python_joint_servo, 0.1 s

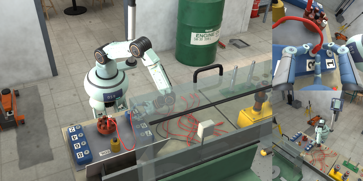R joints -25 50 91 -39 86 -109, 394 32 99, -31 -80 -50, -93 37 -1, 35, tips 0 -24 146, 21 12 147, -24 14 148. Torso joints 282. Base. Camera 1617 -423 1280, -74 29 -60, 38 92 -3
arm.servo_j([-0.432, 0.877, 1.591, -0.681, 1.498, -1.905])
arm.gripper.move(0.035)
arm.move_thumb(0.000, -0.024, 0.146)
arm.move_index(0.021, 0.012, 0.147)
arm.move_middle(-0.024, 0.014, 0.148)
torso.move(0.282)
base.move(0.000, 0.000, 0.000)

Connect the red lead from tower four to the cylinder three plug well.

arm.servo_j([-0.394, 0.786, 1.657, -0.617, 1.368, -1.928])
arm.gripper.move(0.037)
arm.move_index(0.022, 0.013, 0.146)
arm.move_middle(-0.028, 0.012, 0.147)
